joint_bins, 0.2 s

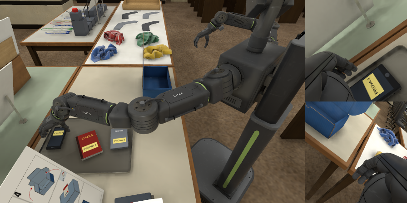R joints 100 79 -88 117 106 -64 -6, 446 -264 157, -7 5 -100, 71 71 -1, 44, tips 13 11 104, 18 68 105, 3 68 105, -11 69 102, -23 70 92. L joints 68 78 -70 54 72 -51 34, 492 715 46, 7 -4 -100, -62 -78 -1, 78, tips 12 6 104, 18 -84 106, 3 -85 105, -11 -85 102, -23 -84 88. Torso joints 565. Base. Camera -149 768 642, 54 -53 -65, -69 -72 1

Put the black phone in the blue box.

128 128 128 128 128 128 128 141 128 128 128 128 128 128 128 128 128 128 128 128 128 128 128 123 126 127 126 130 134 128 247 128 128 128 128 128 128 128 128 128 128 128 128 128 128 128 128 128 128 128
